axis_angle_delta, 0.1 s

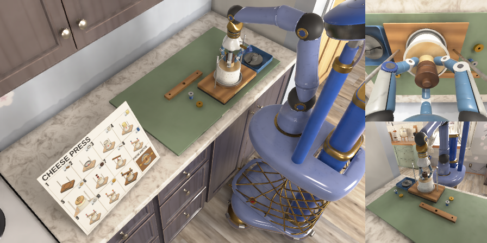R 435 3 159, 0 0 -100, 50 86 0, 35, tips 0 -25 146, 23 13 147, -22 12 147. Base. Camera -229 1039 1231, 43 -45 -78, -74 -68 -1

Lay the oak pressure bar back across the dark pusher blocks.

position: 0.0 0.0 0.0; gripper: 4.0; thumb: 0.0 -0.3 0.0; index: 0.2 0.2 0.0; middle: -0.3 0.1 0.0
base: 0.0 0.0 0.0
